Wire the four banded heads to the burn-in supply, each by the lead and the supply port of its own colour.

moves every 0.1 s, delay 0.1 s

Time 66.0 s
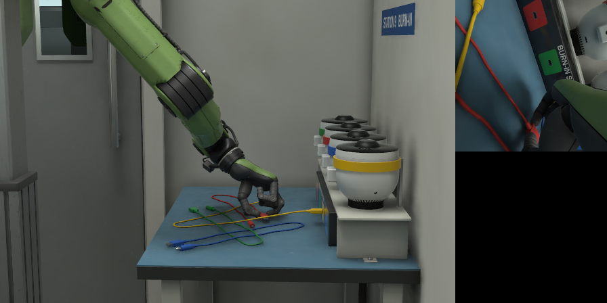C509 R519601641510585448598500519004t518533606i518560608m507543566r490541558e479527595

R498481511496500499500m500501498
R499480506494500499500r500501499
R500483502495499499500
R500488500496499499500
R500493500
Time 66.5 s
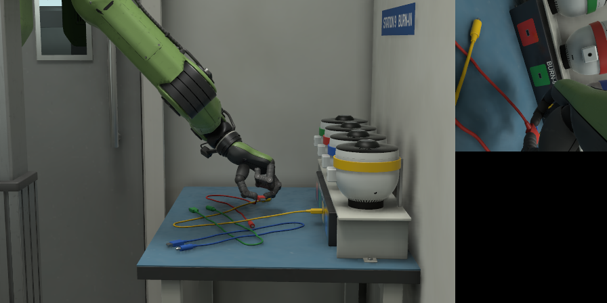C509 R518592646512581443598500520004t518533606i518560608m507544563r490542556e480527599

hold
hold
hold
R501500502501494501500
R503500504502487501500
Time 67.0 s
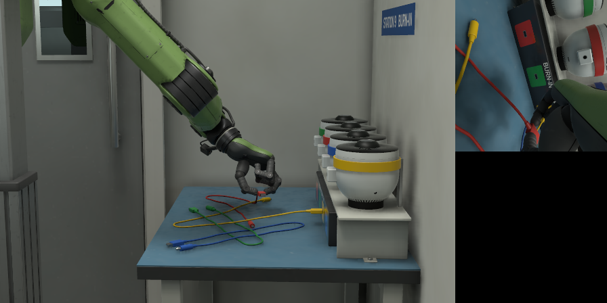C509 R518590646513580442598500521004t518533606i518560608m507544563r490542556e481526599

R505500507504479501500
R506500510505474502500
R505499511504471502500
R504499511503470503500t500506497i501494497m500501500r500501500
R503499511502470503500t500507497i501493497
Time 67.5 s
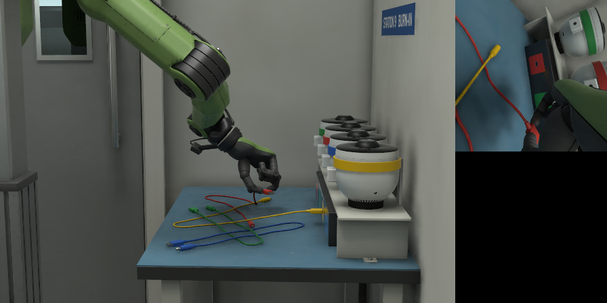C509 R522590651533584457579500561004t518533606i518560608m507544563r490542556e487517591

R503498512501470503500t500508496i501492496
R503498512500470504500t501509496i502491495
R502499511499470505500t501510495i502490494
R501499511498470505500t501511495
R500498511497471506500
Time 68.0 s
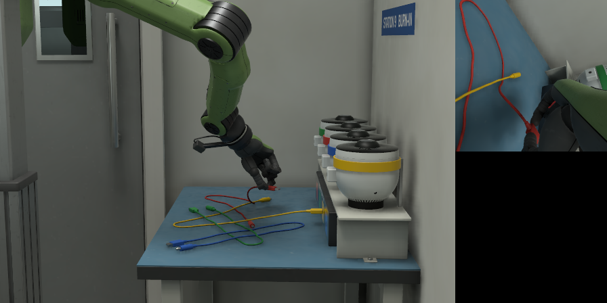C509 R524589658545587479534505594005t517533606i518560608m507545563r490543556e497499588

R500498510497471506500
R500498508496471507500
R499499505496471507500
R497500501498472508500
R495503493500474509500
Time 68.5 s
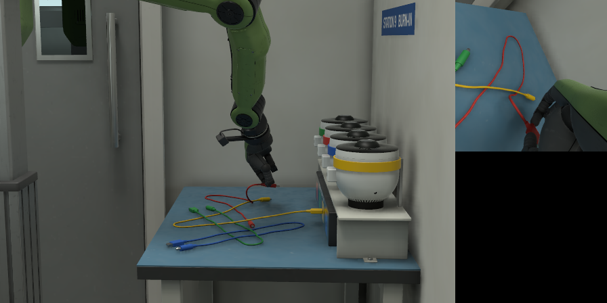C509 R524589663541591497480512597005t518533606i518560608m507545563r490543556e504483597

R493507485502478508500
R491516475505484504500
R492523471508490501500t501509496i502491495
R498523483507502497500t501508496i502492496
R504520499505513494500t500504498i501495498m500500499
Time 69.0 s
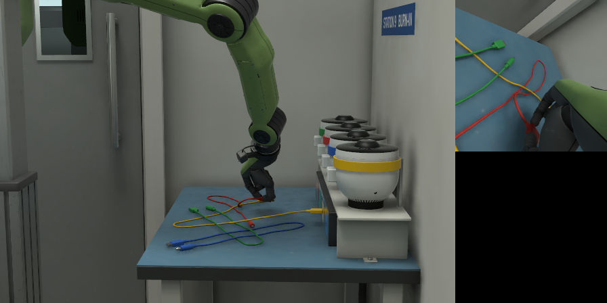C509 R521597653533593515451503587005t518533606i518560608m507545563r490543556e501490589

R507515507503514494500t500505498
R506511506502509495500t500504498
R503506503501504497500
R501503500
R501501500
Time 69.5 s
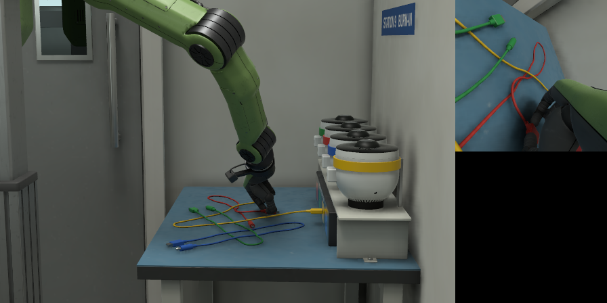C509 R523603655543589513467502594005t517533606i518560608m507545562r490543556e494502584

hold
hold
hold
Rt501503499i501496498
Rt500501499i500499499
Rt500499500i500501500
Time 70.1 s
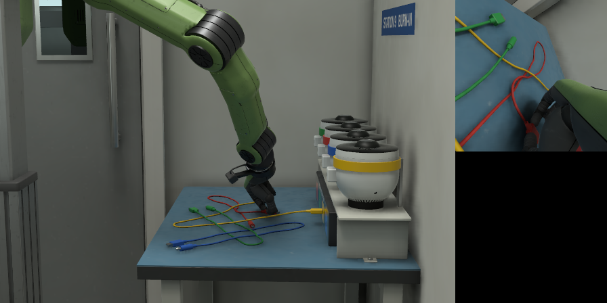C509 R524603655543589513467502594005t517533606i518560608m507545562r490543556e494503584

Rt500498500i500502500
Rt500496500i500503500
Rt500495502i500504500
Rt500495500i499505500m500499505r500498504
Rt500498500m500498507r500499505
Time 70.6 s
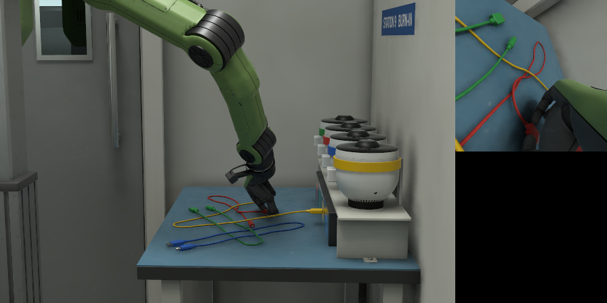C509 R524603655543589513467502594010t517529607i518564608m507545562r490543556e494503584

Rm500498508r500499505
Rm500500506r500499505
R500499500m500500505r500499505
R499497500499500500500r500499504
R497494500498499501500
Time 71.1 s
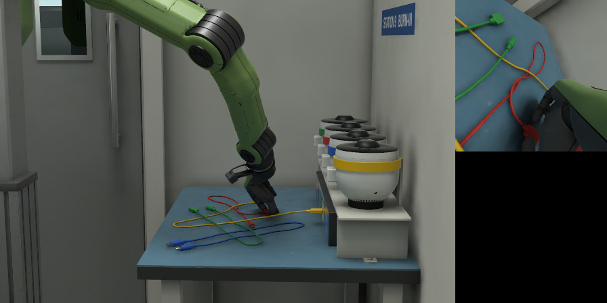C509 R524603655543589513467502594013t517527607i517567608m507543572r490541564e494503584

R494490499496499502500
R491487497493499503500
R486485496489500502500m500500501
R483485495487501501500
R487490497491501501500
